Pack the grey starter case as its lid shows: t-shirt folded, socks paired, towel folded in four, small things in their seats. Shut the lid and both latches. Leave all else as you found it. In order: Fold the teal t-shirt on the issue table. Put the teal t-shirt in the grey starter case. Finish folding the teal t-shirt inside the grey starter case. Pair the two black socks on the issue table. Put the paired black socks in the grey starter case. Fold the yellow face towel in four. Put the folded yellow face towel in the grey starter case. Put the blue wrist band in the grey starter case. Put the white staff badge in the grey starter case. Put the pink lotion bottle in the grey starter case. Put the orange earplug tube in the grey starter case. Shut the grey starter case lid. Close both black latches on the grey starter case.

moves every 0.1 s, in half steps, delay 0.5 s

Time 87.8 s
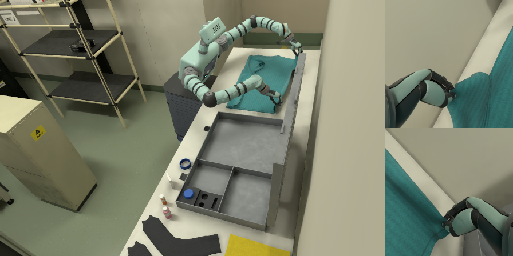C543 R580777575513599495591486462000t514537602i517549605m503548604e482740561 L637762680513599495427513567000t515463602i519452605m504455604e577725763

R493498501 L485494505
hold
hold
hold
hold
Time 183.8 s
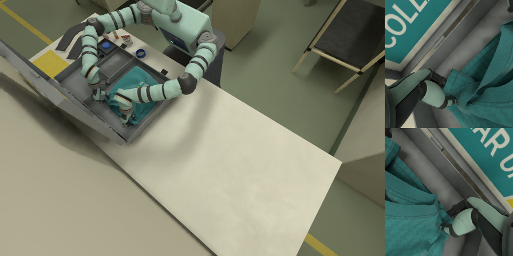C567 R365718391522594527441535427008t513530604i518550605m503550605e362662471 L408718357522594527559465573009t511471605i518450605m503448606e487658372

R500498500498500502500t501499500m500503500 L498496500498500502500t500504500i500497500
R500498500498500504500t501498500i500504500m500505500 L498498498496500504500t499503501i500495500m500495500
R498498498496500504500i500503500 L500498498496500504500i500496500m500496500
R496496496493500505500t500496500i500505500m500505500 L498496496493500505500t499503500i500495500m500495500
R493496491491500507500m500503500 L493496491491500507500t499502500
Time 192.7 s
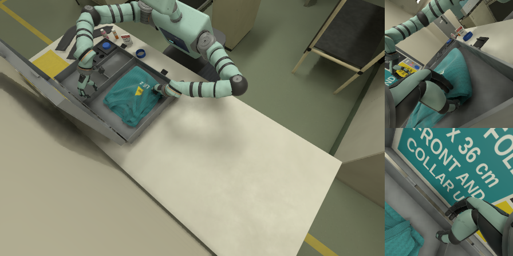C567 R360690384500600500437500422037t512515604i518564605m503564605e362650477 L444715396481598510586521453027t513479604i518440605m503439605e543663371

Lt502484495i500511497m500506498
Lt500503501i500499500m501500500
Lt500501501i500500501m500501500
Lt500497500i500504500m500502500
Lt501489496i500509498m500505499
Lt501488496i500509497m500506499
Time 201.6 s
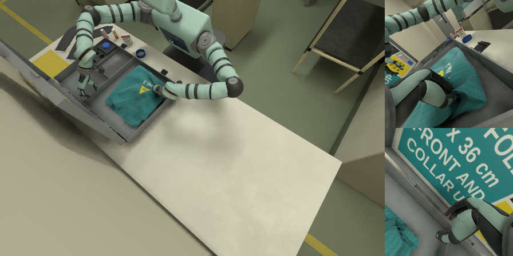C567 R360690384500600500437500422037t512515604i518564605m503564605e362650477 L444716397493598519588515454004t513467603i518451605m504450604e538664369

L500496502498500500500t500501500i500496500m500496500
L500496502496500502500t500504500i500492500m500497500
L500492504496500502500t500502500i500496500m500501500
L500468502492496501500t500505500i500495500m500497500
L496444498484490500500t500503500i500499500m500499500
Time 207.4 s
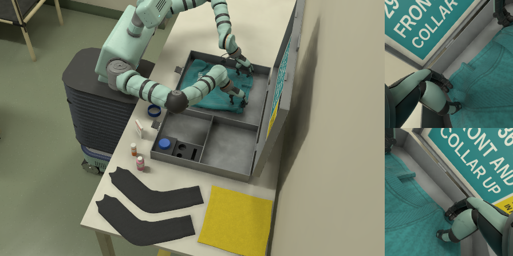C553 R574850556509600498596491474033t512517605i518563605m503562605e500793506 L585850606507600498404507526033t513484605i518438605m503438605e540785683

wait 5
Rt500503499i500499500 Lt500499500i500501500m500501500
R496498500t501509498i500495499m500498499 Lt500497500i500502500m500503500
R495498502t501516497i500491498m500495499 L495498502t500495499i500503500m500502499
R495496502t501518496i499489498m500494499 Lt501487498i500507499m500504499
R495496502t501514496i499491498m500494499 L495496502499500497500t501481495i499511497m500506498
R495496502t501510497i500493498m500494499 L493496501t501483495i499511497m500507498
R493496501i500495499m500495499 L493496501t501488496i500508498m500506499
R493496501498500499500t500504499i500496499m500496499 L495496502i500505499m500505499
Rt500505499i500495499m500497500 L495496502i500504499
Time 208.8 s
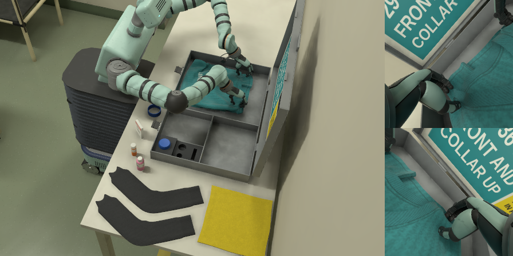C553 R573850556509600498596491474018t513527603i518556604m503559604e500793506 L584850606507600498404507526027t513480604i518441605m503440605e540785683

R495498502i500494499m500497500 L493498501501500498500t500496499i500506499m500503500
R493498501501500498500t500506498m500497500 L493498501499500497500t501495499m500503500
Rt500507498i500492498m500496500 L495496502i500506499m500503500
R495498502t500508497 L495496502t501495499m500503500
R494498503i499492497m500497499 L493496501501500498500t501494498i499507498m500503500
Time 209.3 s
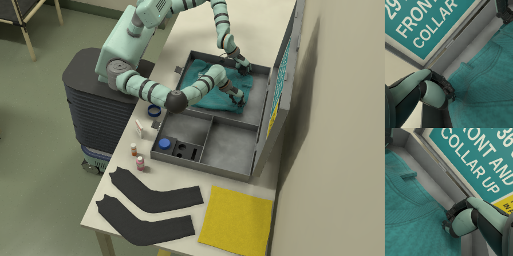C553 R572850556509600497596491474001t514537600i517549603m503552603e500793505 L583850606508600498404508526000t514462600i517451603m503448603e540785684

R493498501t500509497i499491497m501496499 Lt501493498m500503500
R493496501 L495496502i499508497
L495496502t502493497i500509496m500502499
Rt501510496i500490497 L496498500498500499500t502492497m500503500
R497498501i500489496m500496498 L497498501
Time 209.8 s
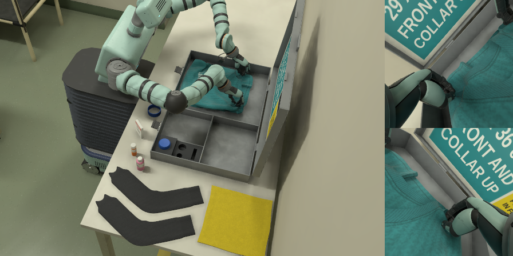C553 R571850556510599498596490474000t514537601i518548604m503548604e499793505 L582850607509600497404510526000t513460600i518453604m503453603e539785684

Rt501511495
Rm500496499 Li499510497m501502499
Lt502492496
Li499510496m500503498
Lt502491496
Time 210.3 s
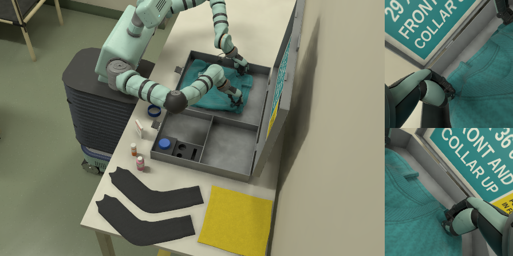C553 R571850556510599498596490474000t514537602i518548605m504547604e499793505 L581850607510599497404510526000t513459601i518454604m503455604e539785684

Ri498489496 Li499510496
hold
hold
Rt501512495
Rm500496498 Li500511495
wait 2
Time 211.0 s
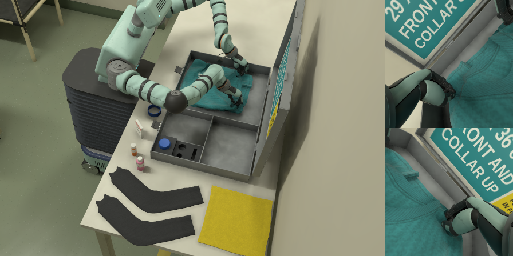C553 R571850557510600498596490474000t514537602i518548605m504546604e499793505 L581850607510599497404510526000t512459601i517454605m503456603e539785685

R498492499 L497490501502500501500
R496486500501500503500 L496484500503500504500
R496478500501500507500i500488495 L496478500502500505500
R497474501502500508500 L497474501502500508500
R497472501502500508500 L497472501502500508500t501505503i501502501m500501502
R496470500502500508500 L496472500502500508500t501504503i501503501
R496476500502500505500 L496476500501500507500i501505500m500503501
R497484501500500504500 L497482501500500504500t500499501i500507498m500505500
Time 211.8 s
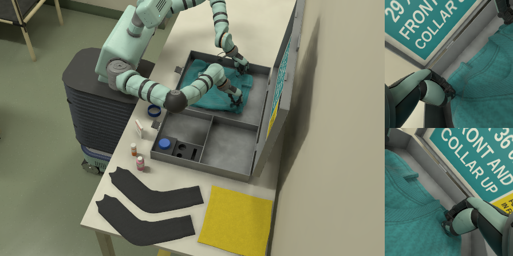C553 R570848556508600498596492474000t514537602i517548605m504546604e499792505 L581848607508600498404508526000t512459601i517454605m503456603e539784685

R497490501501500503500 L497490501i500504499m500502500
Lt500497499i499504498
Lt500498499i499503499
hold
Lt501497499i500504499
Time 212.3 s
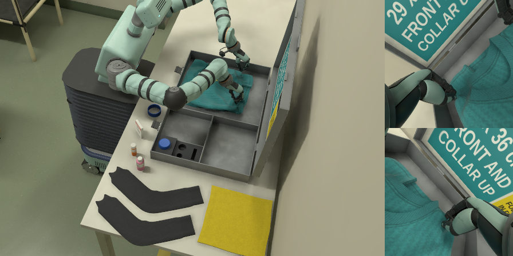C553 R570842557501600500596499474000t514537602i517548605m504546604e498788505 L580842607501600499403501526000t513464604i518456606m503458605e538781684

hold
hold
Li499503499
hold
hold
hold
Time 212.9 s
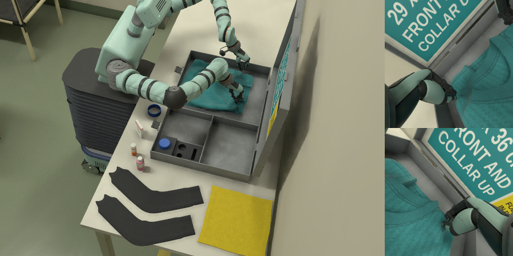C553 R570841557500600500596500474000t514537602i517548605m504546604e498787506 L580842607500600500403500526000t512464604i518457606m503459606e538780685

hold
hold
hold
Lt500498499
Li500502499
hold
Lt501497499i500502499m501501499
hold
Lt501496499
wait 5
Lt500497499i501500500
hold
hold
Lt500498499i500499500
hold
hold
Lt500497499i500500499
Lt500496499
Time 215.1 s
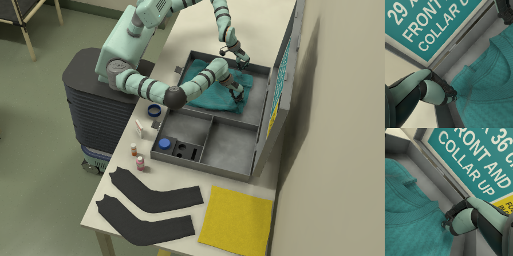C553 R570841557500600500596500474000t514537602i517548605m504546604e498788506 L580842607500600500403500526000t512465604i519459605m504459605e538780685

hold
hold
Lt500497499i500499500
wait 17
Lt500498498
hold
Lt500497499
Lt500497499i501499500
L496496500500498500500t500500499i501497501m500498500
L494496499500494500500t500504500i501493501m500495500
L493496501500492500500t499509500i501487501m500491500
L493496501500492500500t500505501i500491501m500495500
L491496500500492500500t500508500i500491499m500492500
L491498500500492500500t501504500i499496499m500496500
L489498499500492500500t501508500i499493499m500491500
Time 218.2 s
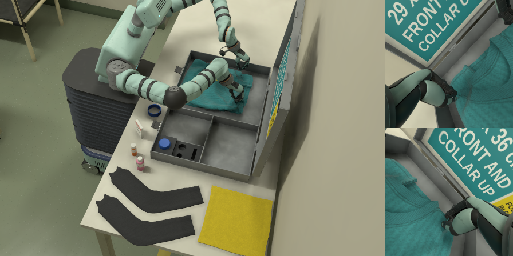C553 R570841557500600500596500474000t514537602i517548605m504546604e498788506 L580842607500600500403500526000t512466604i519459605m504459605e538780684

L489498499500490500500t501503501i499497500m500496501
L489498499502490501500t500507501i500493500m500492501
L489500499502492501500t500503500i500497500m500496500
L487508499500494500500t500505500i499495500m500494500
L487518499500496500500
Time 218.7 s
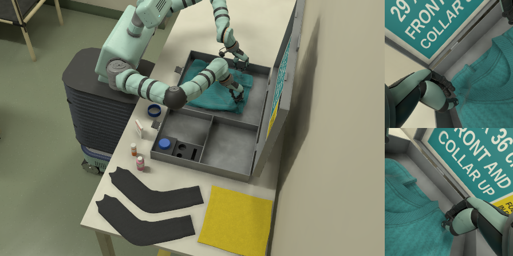C553 R570841557500600500596500474000t514537602i517548605m504546604e498788506 L579842607500600499402500518015t512475604i519446606m504448605e538779683

L490528501
L493532501
L496526500
L496516500
hold
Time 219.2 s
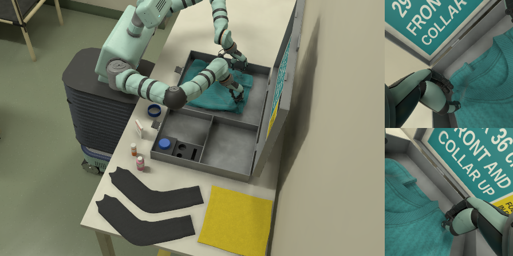C553 R570841557500600500596500474000t514537602i517548605m504546604e498787506 L576843607500600500400500510030t512482604i518439606m504439605e538778681

L497500501
Lt501501500
Li501500499m499500499
Lt501500500i501501499m499501499
hold
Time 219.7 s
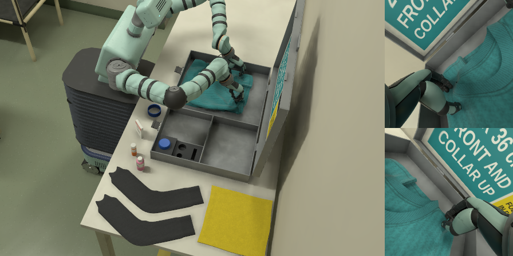C553 R570841557500600500596500474000t514537602i517548605m504546604e498788506 L575850607500600500400500509035t512484604i517437606m504437606e540781680

Lt500497500i500503500m500503500
Lt500495500m500501500
Lt501487498i499507499m501503500
Lt501481495i499511497m501506498
Lt501483495i499511497
Lt501488496i500508498m500506499
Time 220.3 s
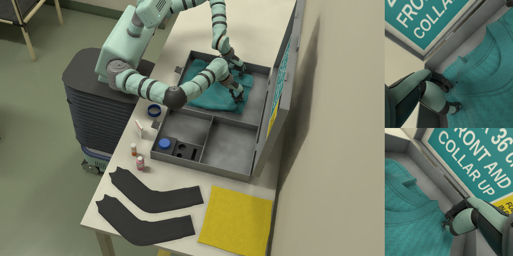C553 R570841557500600500596500474000t514537602i517548605m504546604e498788506 L575851607500600500400500509034t513484604i518438605m503438605e540782680

Lt501494499i500505500m500504500
Lt501495499m500504500
Lt501495499i500506499m500503500
Lt501493498i500507498m500504500
Li500507498m500504500
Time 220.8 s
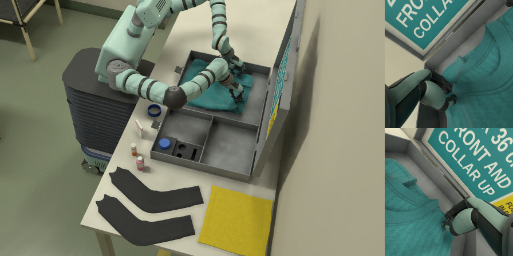C553 R570841557500600500596500474000t514537602i517548605m504546604e498788506 L575851607500600500400500509007t514466600i517449602m504444603e540782680

Lt501492497i500508498m500504499
L497498501t501491497i500509497m500504499
hold
Lt500490496i499509497
Lt500489496m500504499
Li499510497
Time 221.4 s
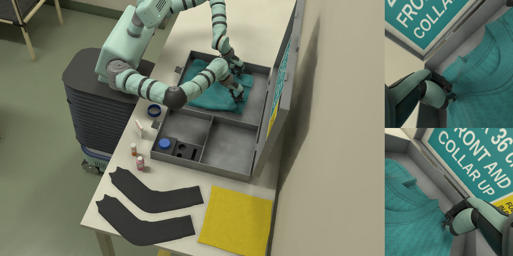C553 R570841557500600500596500474000t514537602i517548605m504546604e498788506 L575851607500600500400500509002t514465601i518450604m504450604e540782680

hold
Lt501488495i500511496m500504498
Lm500505498
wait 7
L498492499
L498484499500504500500
L498476499500506500500
L497470498501508498500
L497468498501508498500
L497468498500506500500
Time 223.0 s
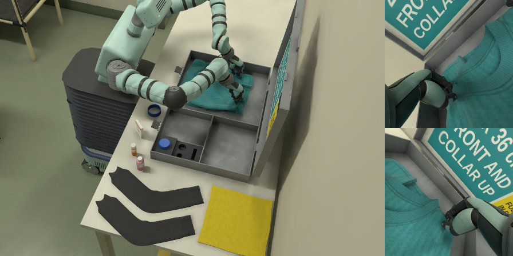C553 R570841557500600500596500474000t514537602i517548605m504546604e498788506 L575851607500600500400500509001t514465602i518451605m504452604e540782680

L498474499500506500500
L497482501
L497488501
hold
hold
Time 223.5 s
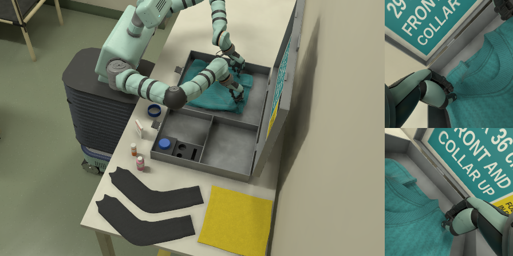C553 R570841557500600500596500474000t514537602i517548605m504546604e498787506 L575844606500600500401500515001t514465602i518451605m504452604e538779681

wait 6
R497488501 L498490499498502499500
R497480498 L498480499498504499500
R495472497 L498472499499506497500
R495466497 L498468499500508496500
R497464496 L497466496498508495500
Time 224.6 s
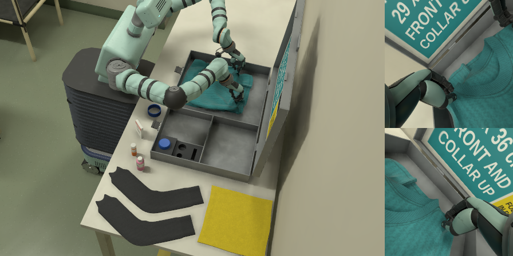C553 R570841557500600500596500474000t514537602i517548605m504546604e498788506 L575841606500600500401500517000t514465602i518452605m504452604e538778682

R496466495 L498466495498506495500
R498470492 L505470491499504490500
R501474487 L510474487497504485500
R506484485 L515482485495502484500
R512492486 L520492484496502486500
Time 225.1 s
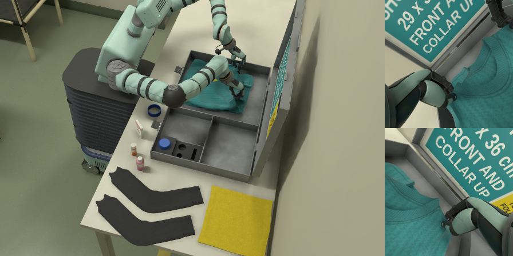C553 R569837556500600500596500474000t514537602i517548605m504546604e497785505 L575837606502600500402502521000t514465602i518452605m504452604e537776684

R518496487 L524496486496500486500e507504483
R519498490 L526498487496500486500e507506488
R518504492499500502500 L524504490497500485500
R518512492501500503500 L520512493497500485500
R516520493501500503500 L517518494496500486500
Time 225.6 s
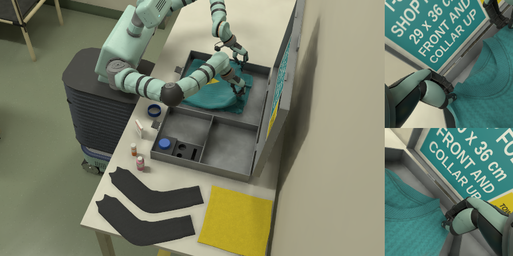C553 R570829553500600500596500474000t514537602i517548605m504546604e495782504 L577829603513599497404513526000t514465602i518452605m504452604e536775684

R514526496502500505500 L514524496496500491500
R511526497502500505500 L510524499498500492500
R508526498501500503500 L508524498498500492500
R505520498501500503500 L505520498498500495500
R503512499 L502512501498500495500
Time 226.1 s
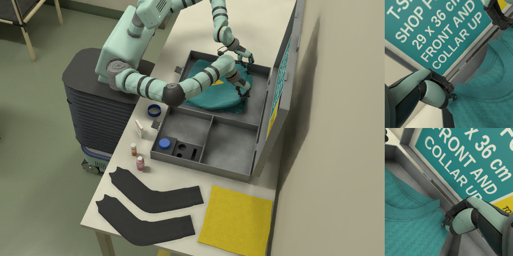C553 R576831550498600500596502474000t514537602i517548605m504546604e497784506 L585831599525597494407526525000t514465602i518451605m504452604e538778681

R500504500 L499504502499500497500
L497498501
hold
R497498501
hold
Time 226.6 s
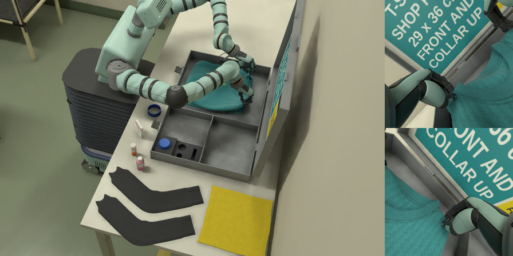C553 R579838550494600501596506474000t514537602i517548605m504546604e500788508 L588837598532594491409533525000t514465602i518451605m504452604e540783680

hold
hold
hold
hold
hold
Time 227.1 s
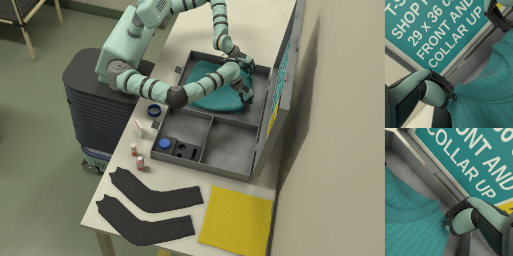C553 R579840549494600502596506474000t514537602i517548605m504546604e500789508 L589839598533594491409534525000t514465602i518451605m504452604e541784680

hold
R500500500502500501500 L503500499499500497500
R503502499 L508504498498500495500
R505506498501500503500 L511510497498500492500
R505512498500500504500 L514514496498500492500
R505516498500500504500 L511518497498500495500
R505516498502500505500 L504520497
R504518497503500506500 L500520500500500500500
R503518499502500508500 L497520501502500505500
R503516499501500510500 L495520502504500514500e502500488
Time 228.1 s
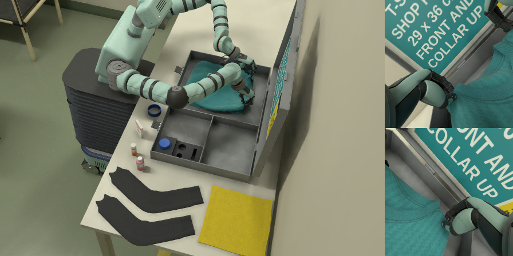C553 R580841549492600502596508474000t514537602i517548605m504546604e501790508 L591840598536593490411538524000t514465602i518451605m504452604e541786679

R500514500502500508500 L495516502505500519500
R498508499502500505500 L496508500504500518500
R498504499502500505500 L496502500504500514500
L497498501502500508500
R497498501
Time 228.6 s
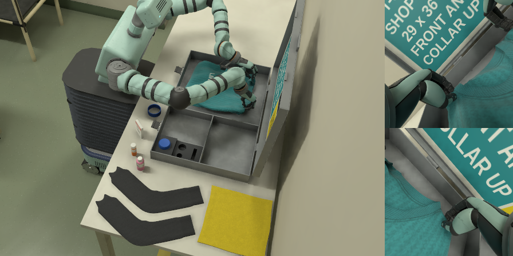C553 R582847549486599504595515474000t514537602i517548605m504546604e503793511 L592847597537592490411538524000t514465602i518451605m504452604e543790678

R497498501
hold
hold
Rt501511496i500489496m500497499
Rt500510496i500490496 L500498500501500503500
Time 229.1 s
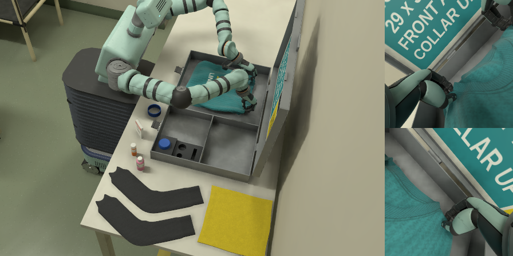C553 R582849549480598505594521474000t514537602i517548605m504546604e505794513 L592850597523597494406524525000t514465602i518451605m504452604e542788676

Rt500507497i499492497m500498499 L501498498502500505500t500491497i499509497m500503499
Rt499500500i499497499m500501500 L501498498502500508500t499500500i499503499m500499500
Rt499491502i499503500m500505501 L503498499502500508500t499507502i499498500m500496501
R500498500t499492502i500502500m500504501 L503498499502500508500t499508502i499497501m500497501
Rt499487501i500507500m500507500 L505498498502500508500t499511502i500493501m500494501
Rt500496500i500502500m500502500 L504498497501500507500t499508501i500497500m500498500
R498496499499500497500t500493500i500506500m500506500 L503498499501500507500t499512501i500495500m500495500
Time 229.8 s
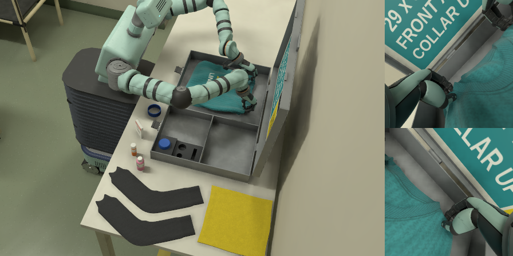C553 R582849549480598505594521474000t514537603i518548605m504546604e505794513 L592850597521598494406522525000t514465602i518451605m503452604e542788676

R501496498t500498500i500502500m500502500 L503498499502500508500t500508501i500499500m500499500
Rt500494500i500506500m500506500 L503498499502500508500t500512500i500495500m500494500
R503498499t500498500i500502500m500502500 L503498499502500508500t500508500i500499500m500498500
R503498499499500497500t500493500i500506500m500506500 L504498497502500508500t500512499i500494500m500494500
R503496499498500495500t500498500i500502500m500502500 L505498498501500507500t501507500i500497500m500498500
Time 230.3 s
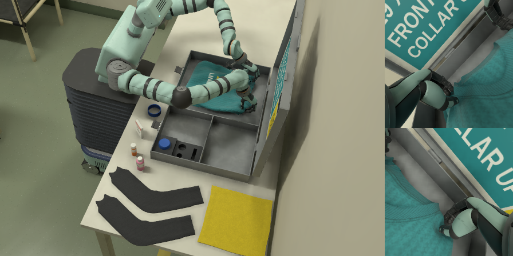C553 R583850549480598505594521474014t513526604i518553605m504553605e505794513 L593850597513599496404514526014t513473604i518446605m503447605e543788674

R509494496499500493500t500494500i500506500m500506500 L505496498502500505500t501510499i500494500m500494500
R516492495499500490500 L508494498502500505500t501507500m500496500
R516478495495500484500 L508472498502500505500
R514460496495500481500 L503446499t500501500e493474492
R505444498495500484500 L496430503t500495501e491466495
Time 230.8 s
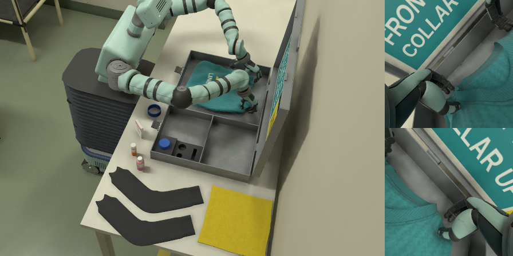C553 R584850548481598505595520474023t513522604i518558605m504558605e505795513 L594850597506600498404506526028t512483604i518443605m503442605e543787671

R495440502497500489500t500499500 L492428502t500498501i500501500e492476502
R483440502498500495500 L484432505t500492500i500505499m500503499e492474502
R473440503499500497500 L476436507t500496500i500499500m500499500e490470510
R460442505 L466442508m500499500
R454444509499500497500t500499500m500501500 L461448508
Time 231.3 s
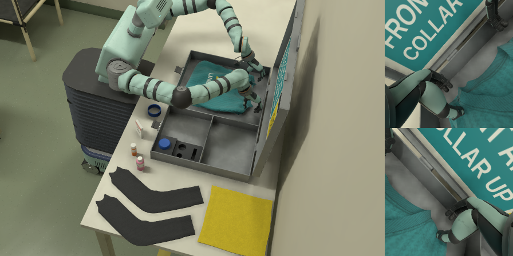C553 R589845547493600502596507474036t513515604i518564605m504564605e504793513 L597845596499600500403499526044t513493604i518436605m503436605e542785670

R449448508 L460458510m500499500
R448454507 L459464512
R457464508 L466472508
R468474505 L476480505
R482488504 L486490504
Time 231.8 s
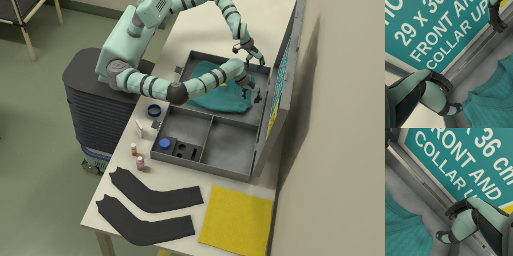C553 R584830548499600500596501474037t512515604i518564605m504564605e500784509 L592827598500600500403500526038t513486604i518437605m503436605e539776673

R493494501
hold
hold
hold
hold
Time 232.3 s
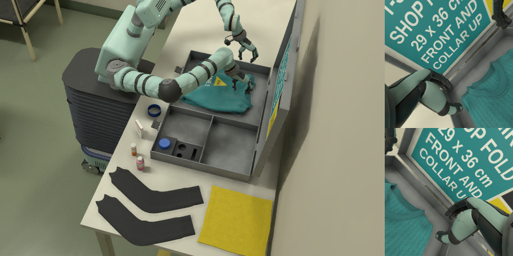C553 R572819550501600500596499474038t512514604i518564605m504565605e493777505 L583819600500600500403500526039t513486605i518435605m503435605e535770678

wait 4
B500498499
B499492497
B498485495
B498478493
B497471491
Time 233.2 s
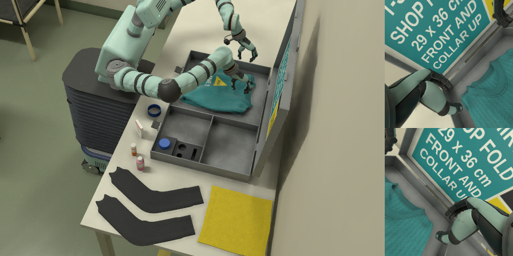C553 R571819550500600500596500474038t512514604i518564605m504565605e493776505 L582819600500600500403500526039t513486605i518435605m503435605e535770678

B496465489
B495459487
B494453485
B494448483
B493444481
